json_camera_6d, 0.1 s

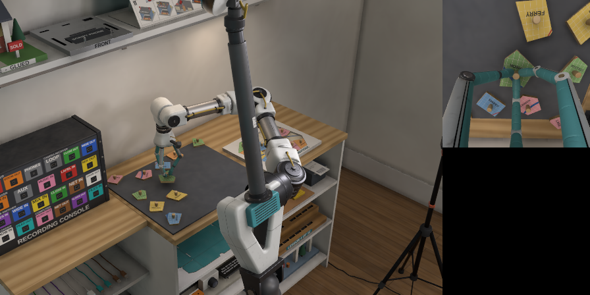R -220 104 2238, 0 85 53, -96 14 -23, 8, tips 0 -11 199, 9 6 199, -8 5 199. Base. Camera 1332, 0 -85 -53
{"arm": {"position": [-0.220, 0.104, 2.238], "rotation": [0.273, 0.515, -0.812, -0.962, 0.142, -0.233], "gripper": 0.008, "thumb": [0.000, -0.011, 0.199], "index": [0.009, 0.006, 0.199], "middle": [-0.008, 0.005, 0.199]}, "base": [0.000, 0.000, 0.000]}

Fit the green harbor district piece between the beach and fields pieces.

{"arm": {"position": [-0.155, 0.070, 2.267], "rotation": [0.306, 0.516, -0.800, -0.952, 0.162, -0.260], "gripper": 0.000, "thumb": [0.000, -0.004, 0.197], "index": [0.001, 0.001, 0.196], "middle": [0.000, 0.000, 0.196]}, "base": [0.000, 0.000, 0.000]}
